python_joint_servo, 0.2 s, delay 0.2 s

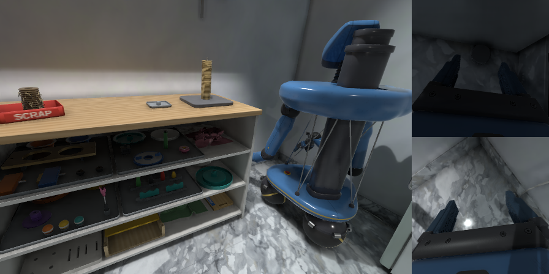R joints -32 -15 133 -15 -83 -159, 421 -67 308, 61 9 -79, 14 -99 0, 94. L joints 42 10 61 -43 -69 -85, 293 599 72, -34 56 -76, 85 52 0, 75. Torso joints 64. Base. Camera -1139 669 996, 93 5 -37, 7 -100 4
right.servo_j([-0.562, -0.255, 2.313, -0.257, -1.443, -2.767])
right.gripper.move(0.094)
left.servo_j([0.732, 0.174, 1.072, -0.756, -1.211, -1.488])
left.gripper.move(0.075)
torso.move(0.064)
base.move(0.000, 0.000, 0.000)

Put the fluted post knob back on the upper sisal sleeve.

left.servo_j([0.761, 0.210, 0.974, -0.775, -1.145, -1.464])
